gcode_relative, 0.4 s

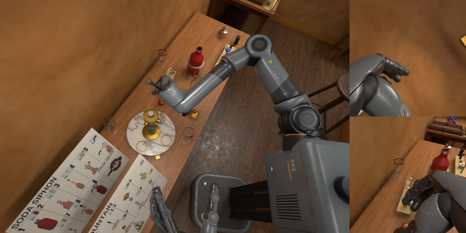R 597 -417 270, 47 -13 -87, -34 -94 -5, 40, tips 17 19 124, 26 75 125, 6 75 125, -13 41 66. L 476 54 617, 20 -98 7, -98 -20 -2, 96, tips 17 13 122, 29 -106 123, 6 -107 125, -18 -107 121. Base. Camera 537 85 1012, -5 -44 -90, -99 -10 10

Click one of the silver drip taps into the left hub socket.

T1 G91 G1 X-16.2 Y-43.2 Z-52.3 A-2.8 B-6.5 C3.3 S39.1
